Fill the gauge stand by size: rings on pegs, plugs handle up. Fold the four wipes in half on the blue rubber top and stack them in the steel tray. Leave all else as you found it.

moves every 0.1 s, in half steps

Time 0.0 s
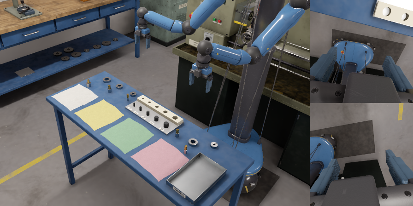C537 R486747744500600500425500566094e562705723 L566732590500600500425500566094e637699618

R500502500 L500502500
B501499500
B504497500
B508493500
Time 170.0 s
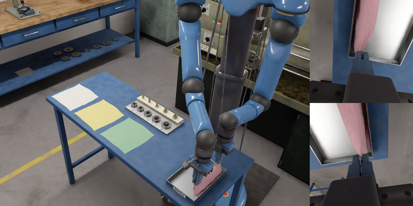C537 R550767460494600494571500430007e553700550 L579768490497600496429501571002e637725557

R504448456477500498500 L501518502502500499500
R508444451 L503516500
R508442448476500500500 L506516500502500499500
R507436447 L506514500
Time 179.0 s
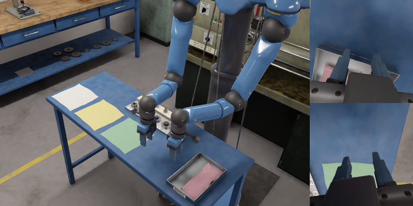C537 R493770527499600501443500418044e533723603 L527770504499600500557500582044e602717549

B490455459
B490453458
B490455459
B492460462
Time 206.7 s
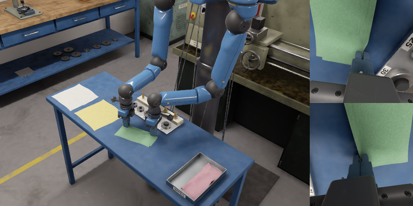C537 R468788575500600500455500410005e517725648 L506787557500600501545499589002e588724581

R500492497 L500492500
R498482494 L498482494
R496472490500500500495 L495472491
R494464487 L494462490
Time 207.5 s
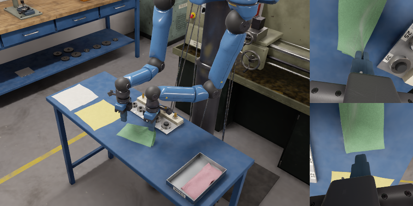C537 R465772569500600500455500410000e513724642 L503772550500600501545499589002e584723579

R500472484 L499472487
R502490493 L502490496
L501500502
hold
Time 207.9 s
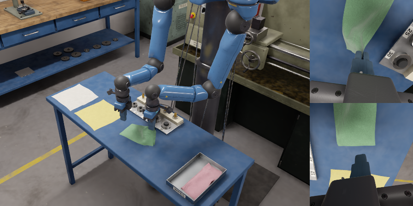C537 R465770567500600500455500410000e512723639 L503769548500600501545499589002e582723578

R504498505 L505498503
R503498503500500500540
R505502503497502500540 L503502503
R510504505493506501540
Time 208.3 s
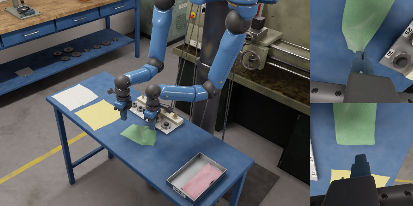C537 R465769567500600499454499411000e512723640 L503769548500600501545499589002e583723578

R515506508486510499540
R521508509482514497540
R525512510479516497535
R526512512475518498500
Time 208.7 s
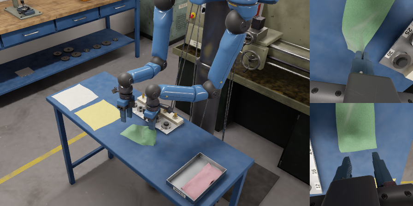C537 R470771569501599484445487418049e517725648 L503769548500600501545499589002e583723578

R527510513475520498500
R526510512476520497500
R526510512473518497500
R526510512473518497500
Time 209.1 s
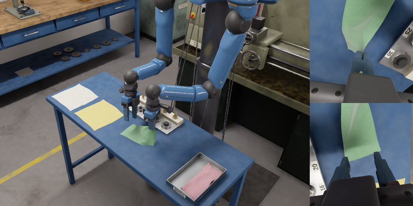C537 R475772571500594465433474431049e525725660 L503769548500600501545499589002e583723578

R526510512476520497500
R526510512476520497500
R525510513475518498500
R521508509477516498500
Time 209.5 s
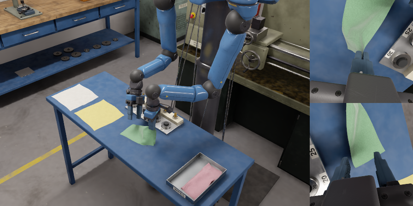C537 R480774573495586449423464447049e534723672 L503769548500600501545499589002e583723578

R515512502483512499500
R510518499489506499500
R506520495
R501518489
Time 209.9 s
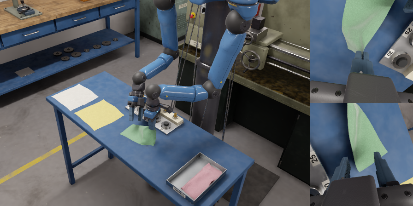C537 R481777572494582443420462453049e537722676 L503769548500600501545499589002e583723578

R499520487
R499520490
R501518492
R499516490
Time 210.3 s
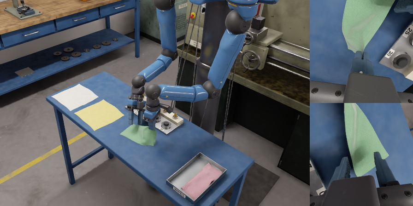C537 R480781569494582443420462453049e534723673 L503769548500600501545499589002e583723578

R496514490
R496510493
R498508494
R498506494
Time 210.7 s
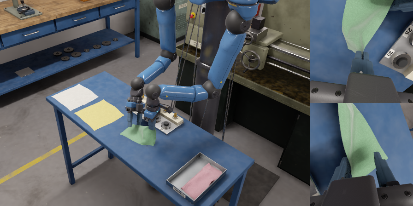C537 R479782567494582443420462453049e533724671 L503769548500600501545499589002e583723578

hold
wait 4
R504504502
hold
hold
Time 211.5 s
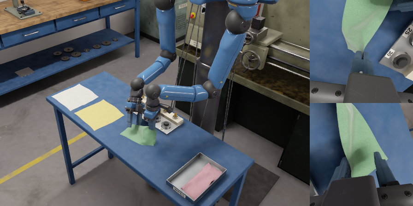C537 R479782566494582443420462453049e532724671 L503769548500600501545499589002e583723578

hold
R504504502500502500495
R504506502500502500489
R505506503
R505506503500500500484
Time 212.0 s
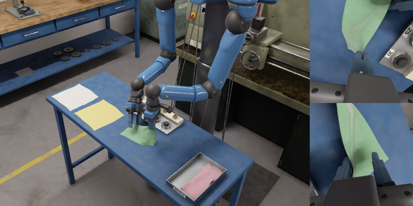C537 R479783566493582443420462454038e532724671 L503769548500600501545499589002e583723578

R507506505
R508504506500500500494
R508504506
R508506503500500500494
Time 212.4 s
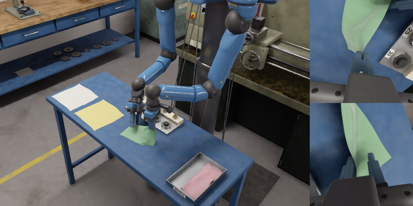C537 R480783567494582443420462454027e532723672 L503769548500600501545499589002e583723578

R510506505
R508504506498500501493
R508504506
R510506505500500500486
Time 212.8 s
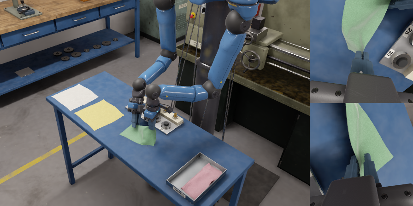C537 R481784567493582443420461454014e533723673 L503769548500600501545499589002e583723578

R510506505
R510506505
R510506505
R508506506
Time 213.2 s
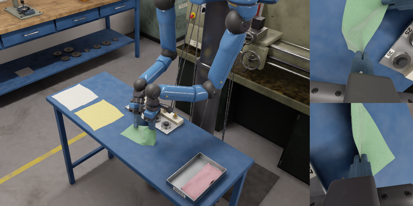C537 R483785568493582443420462454002e533723674 L503769548500600501545499589002e583723578

R508504506
R507504505
hold
hold
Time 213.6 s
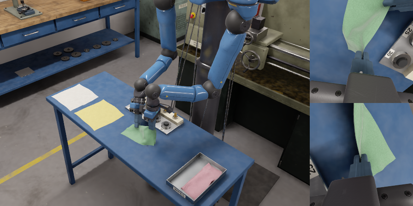C537 R483785569493582443420462454002e534723674 L503769548500600501545499589002e583723578

hold
R500496500503496500500 L500498500
R497490497506494500500 L499494498500498500500
R492484494510492499500 L499490496
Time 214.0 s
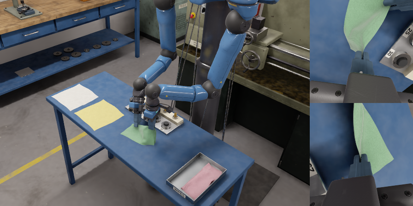C537 R482783568495584446422463450002e533723673 L503768548500600501544499590002e582722578

R491480492513490499500 L499488496500502500500
R489474494516490500500 L499488496
R489472496521490500500 L500488494500504500500
R489470496524488500500 L500488494500506500500
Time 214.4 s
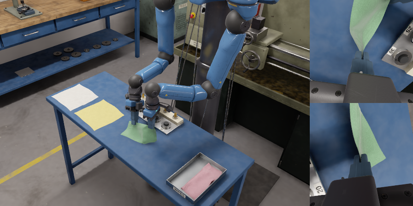C537 R479777566499591458426471439002e528725666 L502764546500600501547499589002e581722577

R489466494524486500500 L499488496500508500500
R489466494524488500500 L498488494497508500500
R489466494525488502500 L498488494497508500500
R491464492525488505500 L498488494498508501500
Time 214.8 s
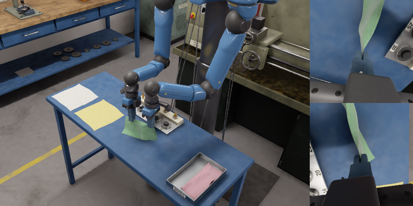C537 R476768564501597475433482428002e521725654 L501761544500600500552500586002e579722576

R492466491522488504500 L499488493497506503500
R495470488520488504500 L503490492495504504500
R498472486518486505500 L508492493495502504500
R500476482517482507500 L509494495497498503500
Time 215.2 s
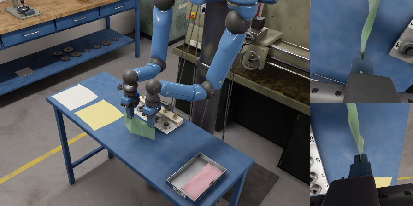C537 R474761561498599490441491420002e515724643 L502759541497600497554504584002e580722576

R500480476514478507500 L512496495497492503500
R504486468508474506500 L518498493497482503500
R508492461502470506500 L523498490497474505500
R510498457500468506500 L525500489497472505500
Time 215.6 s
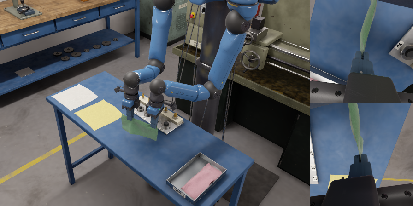C537 R475758553495600495460493409002e513722633 L506758539495600495540507591002e583723577

R513498454498468504500 L525500489498470504500
R516500454497470505500 L525500489498468504500
R516500454498470507500 L523500490498468504500
R516500454500468506500 L522502492500470503500
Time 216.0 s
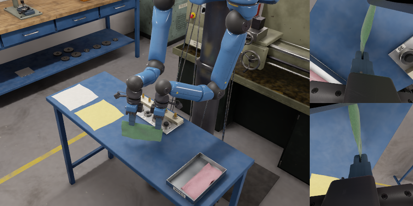C537 R478758542493599492483491402002e512719626 L511757536493599492516509598002e588724578

R517500453500468503500 L522502492500470503500
R519500452501468502500 L519500491501468502500
R520498453501470502500 L519500491503468503500
R522496455501470502500 L519502491503470503500
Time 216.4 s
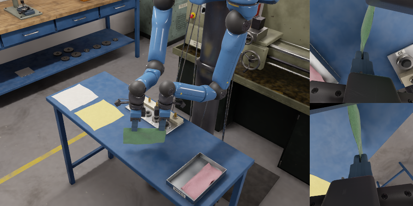C537 R482757531493599492507493401002e512716618 L515757533493599492492507599002e591724579

R523494453501468504500 L519502491501470502500
R523494451501468504500 L516500491501468502500
R523492451498468504500 L513500491503468503500
R523488451497468503500 L512500489503470503500
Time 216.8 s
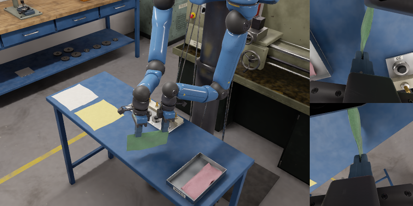C537 R486757520493599492532495405002e512711609 L518757530493599493468505595002e592724579

R525484449497470503500 L512500489501470502500
R522482452495474504500 L512502492501474502500
R518480460495478504500 L509502495501478502500
R512478471494486502500 L506500498501484502500
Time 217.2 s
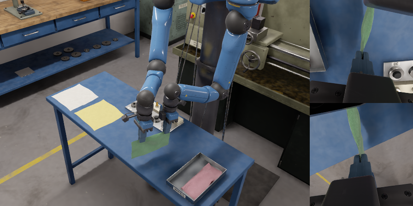C537 R491757512493599493549497413002e513706601 L520757528493599493451503587002e593724578

R507476478491492502500 L503500500500492500500
R504476483 L501502502
R501474486491498502500
L501502504498500501500
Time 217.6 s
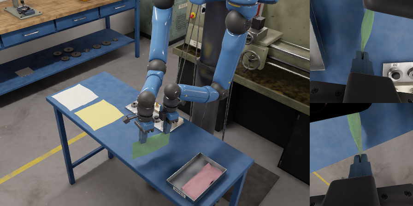C537 R491757511493599492551497414002e514705600 L520756527493599492449503586002e592724578

hold
hold
L503502503
hold
R498472489
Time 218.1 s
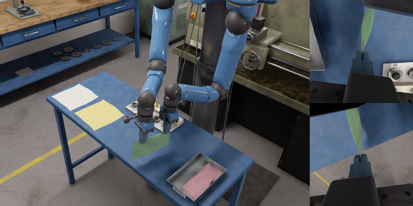C537 R492757511493599492551497414002e514705600 L520756527493599492449503586002e593724579

R497470487
hold
hold
hold
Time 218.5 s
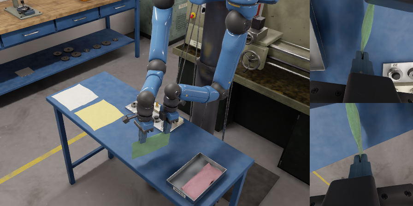C537 R491756511493599493551497414002e513705600 L520756527493599492449503586002e593724579

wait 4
B500501501
B502509508
B504523520
B505538533
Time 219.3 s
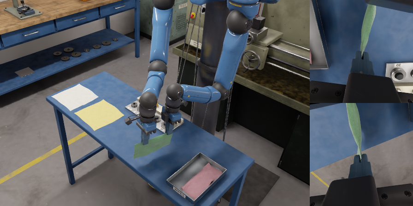C537 R496756506494599492554496416002e517705594 L525756524494599491446504584002e597724575

R512474474 B506548542
B507554548
B507555549
B506551545
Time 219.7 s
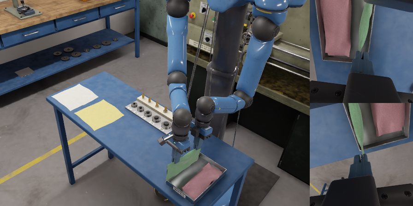C537 R534757477494600492565498424002e540704569 L559757498494599491435503576002e621724562

B505542538
B503530527
B502515515
hold
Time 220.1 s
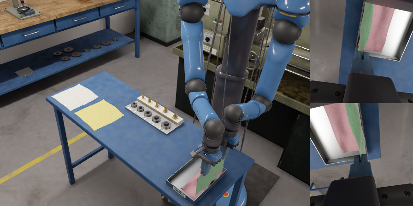C537 R558756463495599491572498430002e556704555 L582756487494599491428502570002e638724556

hold
hold
hold
hold
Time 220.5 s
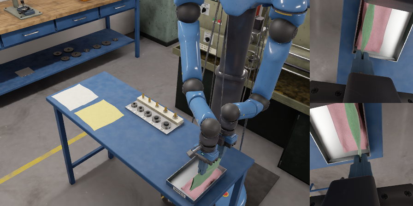C537 R555757465496599491572497430002e555705556 L579756488496599490429504570002e637724556

hold
R508474488 L507498502 B500500500
L501498504
hold
